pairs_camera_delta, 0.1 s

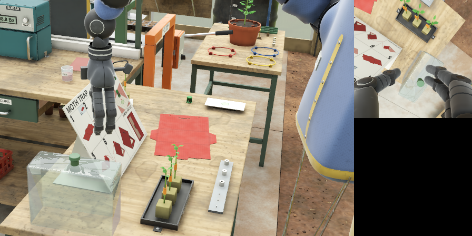R -204 7 1353, -6 90 42, 32 42 -85, 59, tips 0 -42 177, 15 40 178, -15 40 178. Base. Camera 879, 7 -91 -42

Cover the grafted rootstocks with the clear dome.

position x=-17 y=+6 z=-16 rotation rx=+0.8 ry=-15.5 rz=-6.8 grip=+1 thumb thumb_x=+0 thumb_y=+0 thumb_z=+0 index index_x=+0 index_y=+0 index_z=+0 middle middle_x=+0 middle_y=+0 middle_z=+0 | base forward=+0 left=+0 turn_left=+0.0
